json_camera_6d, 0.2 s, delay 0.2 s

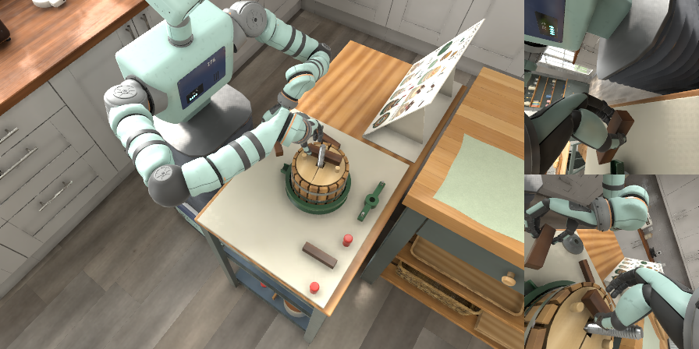R 143 -83 999, 31 59 75, 48 -77 41, 37, tips 13 15 104, 20 64 105, 5 64 105. L 40 -128 1156, 14 78 61, 98 -21 5, 20, tips 13 -23 104, 20 -55 105, 5 -55 105. Base. Camera 1016, -6 -51 -86
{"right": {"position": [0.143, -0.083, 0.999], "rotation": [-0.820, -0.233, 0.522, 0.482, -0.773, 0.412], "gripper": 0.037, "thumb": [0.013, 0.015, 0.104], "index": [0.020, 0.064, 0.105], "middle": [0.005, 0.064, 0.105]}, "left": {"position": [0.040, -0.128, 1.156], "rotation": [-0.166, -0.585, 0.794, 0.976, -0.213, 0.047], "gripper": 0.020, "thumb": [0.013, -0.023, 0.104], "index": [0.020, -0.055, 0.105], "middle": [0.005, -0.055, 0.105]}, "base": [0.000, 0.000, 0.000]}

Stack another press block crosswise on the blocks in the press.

{"right": {"position": [0.106, -0.017, 0.958], "rotation": [-0.819, -0.277, 0.502, 0.505, -0.762, 0.404], "gripper": 0.038, "thumb": [0.013, 0.014, 0.104], "index": [0.020, 0.065, 0.105], "middle": [0.005, 0.065, 0.105]}, "left": {"position": [0.035, -0.116, 1.066], "rotation": [-0.437, -0.486, 0.756, 0.865, -0.456, 0.207], "gripper": 0.005, "thumb": [0.013, -0.033, 0.102], "index": [0.019, -0.050, 0.104], "middle": [0.005, -0.051, 0.103]}, "base": [0.000, 0.000, 0.000]}
